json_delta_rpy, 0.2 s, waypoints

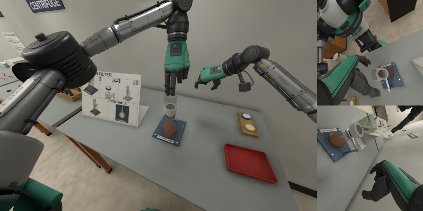R 656 -52 221, 50 1 -86, -2 100 0, 40, tips 15 9 124, 15 84 125, 6 44 75, -10 40 66, -21 39 59. L 512 91 305, 26 1 -97, 96 14 26, 85, tips 15 3 124, 24 -97 125, 7 -97 125, -10 -40 66, -22 -39 59. Base. Camera 152 26 502, 73 24 -64, 28 -96 -4

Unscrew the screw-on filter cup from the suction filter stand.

{"right": {"position": {"x": 0.1, "y": -0.2, "z": 0.0}, "index": {"index_x": -0.1, "index_y": 0.2, "index_z": 0.0}, "middle": {"middle_x": 0.0, "middle_y": -0.8, "middle_z": -0.6}, "ring": {"ring_x": -0.9, "ring_y": 0.1, "ring_z": -0.6}, "little": {"little_x": -0.4, "little_y": 0.1, "little_z": -0.2}}, "left": {"position": {"x": 0.0, "y": 3.0, "z": -9.6}, "rotation": {"roll": -0.1, "pitch": -0.3, "yaw": -0.1}, "grip": 0.79, "thumb": {"thumb_x": 0.0, "thumb_y": -5.0, "thumb_z": 0.0}, "index": {"index_x": 0.0, "index_y": 6.0, "index_z": 0.0}, "middle": {"middle_x": 0.0, "middle_y": 5.0, "middle_z": 0.0}, "ring": {"ring_x": -0.1, "ring_y": -0.1, "ring_z": -0.5}, "little": {"little_x": 0.2, "little_y": -0.1, "little_z": -0.1}}, "base": {"forward": -0.3, "left": -0.2, "turn_left": 0.0}}
